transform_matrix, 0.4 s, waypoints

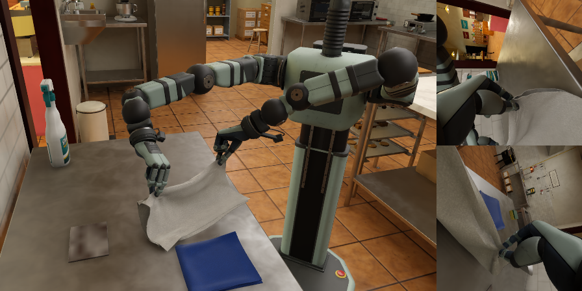R 696 -244 1003, 38 7 -92, 29 94 19, 0, tips 12 34 103, 15 45 104, 6 38 53, -9 36 47. L 485 -177 1004, 49 -19 -85, 29 96 -5, 0, tips 11 -37 105, 13 -48 107, 5 -38 52, -8 -36 47. Camera 1257 193 1475, -80 -39 -44, -45 89 3
right matrix: -0.879 0.287 0.381 0.696 0.337 0.939 0.072 -0.244 -0.337 0.192 -0.922 1.003; gripper: 0.000; thumb: 0.012 0.034 0.103; index: 0.015 0.045 0.104; middle: 0.006 0.038 0.053; ring: -0.009 0.036 0.047
left matrix: -0.820 0.290 0.494 0.485 0.223 0.956 -0.190 -0.177 -0.527 -0.045 -0.848 1.004; gripper: 0.000; thumb: 0.011 -0.037 0.105; index: 0.013 -0.048 0.107; middle: 0.005 -0.038 0.052; ring: -0.008 -0.036 0.047

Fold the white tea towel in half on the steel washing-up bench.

right matrix: -0.867 0.289 0.405 0.676 0.368 0.921 0.131 -0.310 -0.335 0.263 -0.905 0.943; thumb: 0.015 0.046 0.098; index: 0.017 0.032 0.098; ring: -0.009 0.035 0.047
left matrix: -0.821 0.289 0.492 0.465 0.212 0.955 -0.207 -0.240 -0.530 -0.066 -0.846 0.944; thumb: 0.014 -0.052 0.100; index: 0.016 -0.031 0.101
